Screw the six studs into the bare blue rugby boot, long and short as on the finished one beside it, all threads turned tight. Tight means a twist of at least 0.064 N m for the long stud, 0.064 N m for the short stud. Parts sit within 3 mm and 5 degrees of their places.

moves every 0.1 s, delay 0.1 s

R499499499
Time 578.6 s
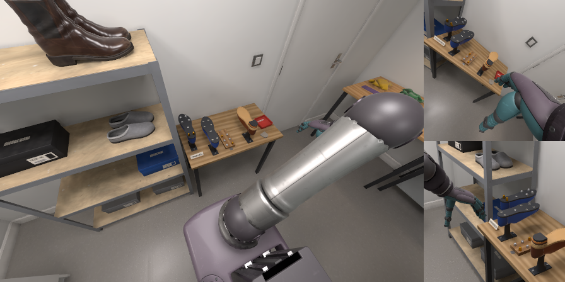C553 R621650366500600500459500591096t515488623i521606624m504606625r487607622l472604602e578550296

Rm500498500
Ri498500500m500481499r500489501l500498501
Ri496500500m500456485r500458494l502476507
Ri495500500m502444462r502436467l506446496
Rm502457456r503448447l507438468
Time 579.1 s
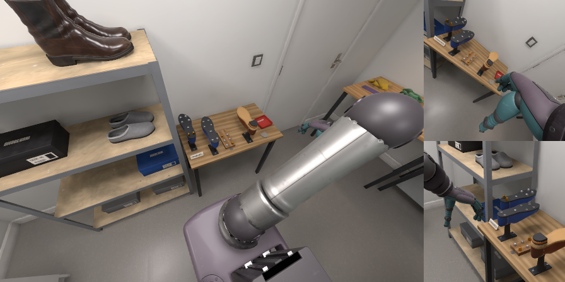C553 R621650366500600500459500591087t515488623i518605624m504574618r487579621l473591608e578550296

Ri498500500m502481467r502476454l504461454
Rr501496475l502487462
Rm500499494r500500493l500501483
Rt500501500i499499500m500500496r500500496
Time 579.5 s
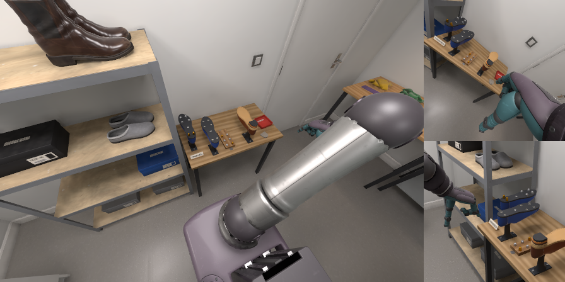C553 R621650366500600500459500591072t515488623i516605624m506544578r490540569l478539563e578550296

R493501503500499500500t500511501i499489501l501500498
R485505510500496500500t500512501r500500499
R474509519500494500500t500514499i500485496
R465513526500493500500t500512494i500487489
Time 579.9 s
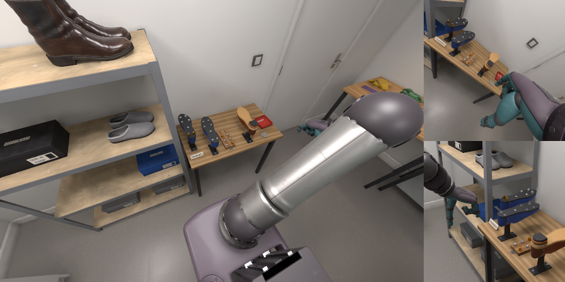C553 R619651368500600500457500590056t515498624i515595625m506544575r490540566l479539560e578550297

R457515532500493500500t500513486i501486483
R452517536500493499500t500511484i501489486
R449518539500492500500t501510488i502490493
R448519539500492500500t501512494i501490498
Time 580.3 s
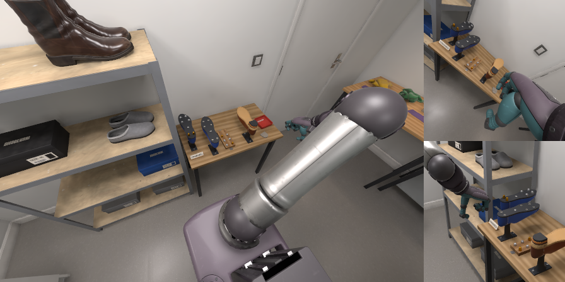C553 R605656378500600500450500587031t516514610i516577608m506544575r490540566l479539560e577551302

R448518540501492500500t501510498i500495500
R448518539501493500500t500504499i500496500
R448518539501493500500i500498500
R448518539500493500500t500499500
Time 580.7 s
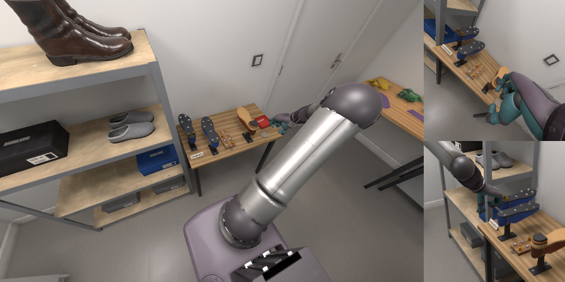C553 R589662391500600500443500582018t516524606i517570608m506544575r490540566l479539560e575554310

R448519539500493500500t501502500
R448519539500493499500t500501499i500497499m500500499r500500499l500500499
R448519539501493500500t501505499i501494498m500500497r500500497l500500498
R448518539501492500500t500501500i500498500m500500499r500500499l500500499
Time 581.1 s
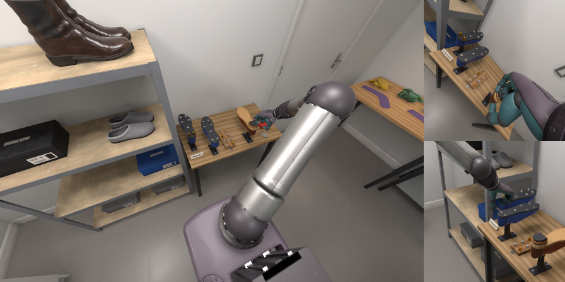C553 R573668404500600499436501577016t517524606i517567607m506544574r490540566l479539560e572559320

R448518539501492500500t501505499i501497499m500500498r500501499l500500498
R448518539501492500500t500499501i499504501m500500502r500500502l500500501
R448518538500493500500
R449518538500493500500i499503501e473528535
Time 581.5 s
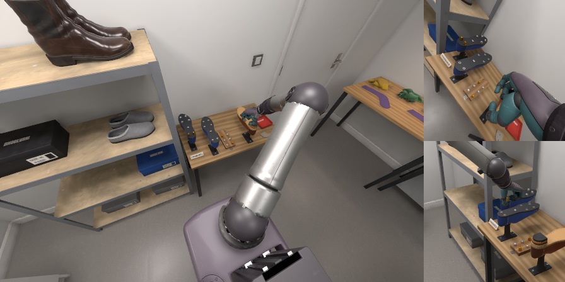C553 R558674415500600500431500572012t517528605i518565607m506544572r490540565l479539558e567566331

R450518537501493500500
R451518536501493500500
R456516532501493500500
R463513527500493500500
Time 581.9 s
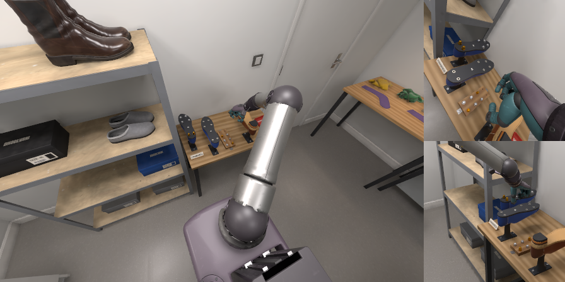C553 R540681429500600500424500566015t517526607i517568608m506544574r490540566l479539560e558576341

R474509519501494500500
R485504510
hold
hold
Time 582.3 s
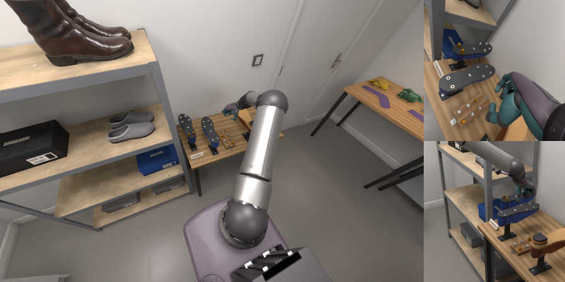C553 R532684435500600500421500561015t517526607i517568608m506544574r490540566l479539560e553583347

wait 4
R500498498
hold
hold
R500499498
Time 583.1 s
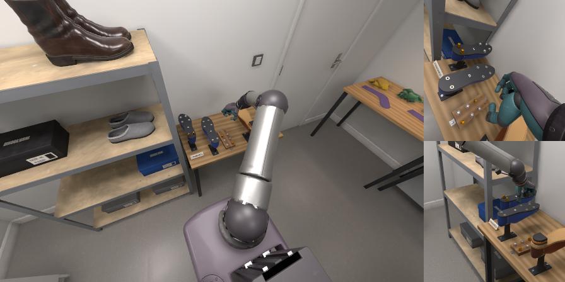C553 R532684435500600500420500561015t517526607i517568608m506544574r490540566l479539560e553584347

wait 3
R499499498
B501499500
R498499497 B501498500
R498499496 B502497500
R497499494 B503497500
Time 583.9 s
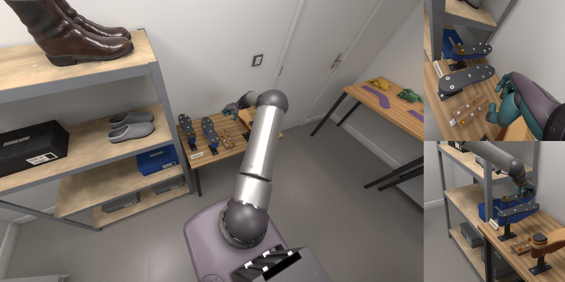C553 R532684435500600500421500561015t517526607i517568608m506544574r490540566l479539560e553583347

R497499493 B503496500
R495499491 B503495500
R495499490 B504494500
R495499489 B505494500
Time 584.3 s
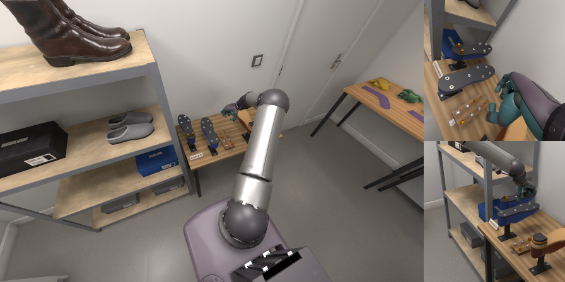C553 R531684434500600500421500561015t517526607i517568608m506544574r490540566l479539560e553582347

R494499489 B506493500
R493499488 B506492500
R493499487 B506491500
R493500485 B507491500
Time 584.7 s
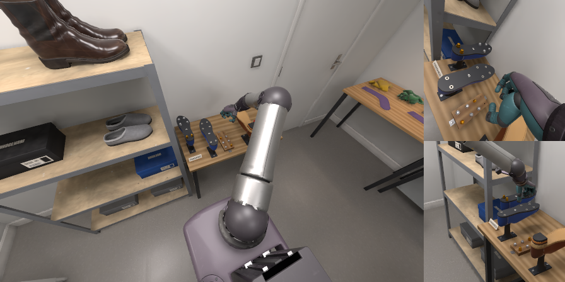C553 R529683430500600500421500561015t517526607i517568608m506544574r490540566l479539560e553579345

R492499484 B508491500
R491499484 B508490500
R490499483 B508489501
R491499482 B508488501
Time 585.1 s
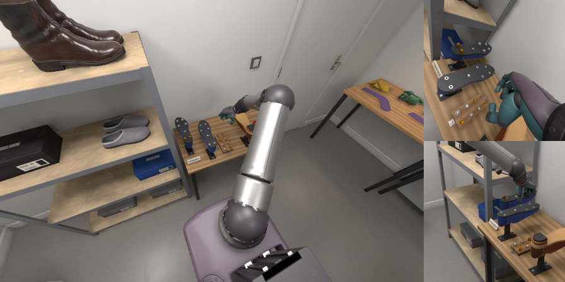C553 R527684426500600500421500561015t517526607i517568608m506544574r490540566l479539560e554576343

R490499481 B509488500
R490499481 B509488500
R489499480 B509488500
R489499479 B509487500
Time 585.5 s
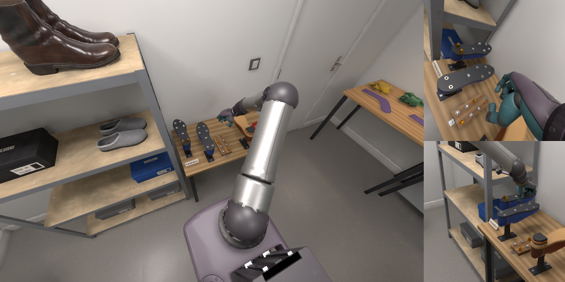C553 R524684421500600500421500561015t517526607i517568608m506544574r490540566l479539560e555572342

R489499479 B510487500
R489499480 B510487500
R488500479 B510487500
R488499478 B510487500
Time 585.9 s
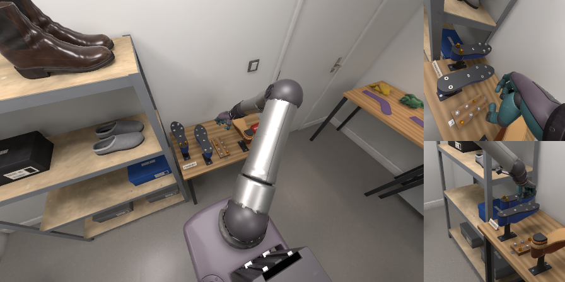C553 R520684414500600500421500561015t517526607i517568608m506544574r490540566l479539560e555569339

R488499478 B510486500
R488499478 B511486500
R489500479 B511486500
R489499479 B510487500
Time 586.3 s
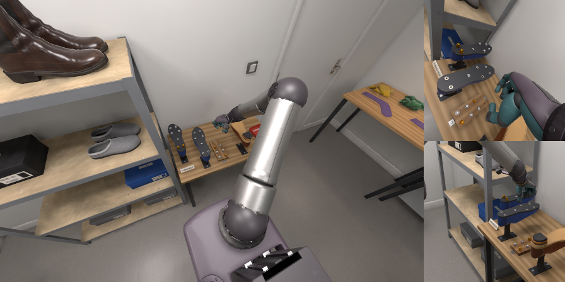C553 R516684408500600500421500561015t517526607i517568608m506544574r490540566l479539560e556566337

R489499479 B509487500
R488499478 B510487500
R489499479e497493495 B510487501
R489500480e498493495 B509488501
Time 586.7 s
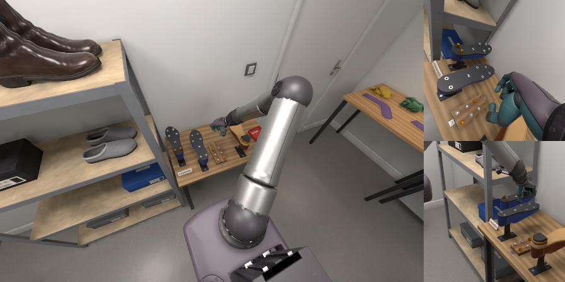C553 R513683402500600500421500561015t517526607i517568608m506544574r490540566l479539560e558564335

R489499481e499494496 B509488500
R489499480e502496496 B509488500
R491499482e503497496 B509489500
R491500482e504498496 B508489500
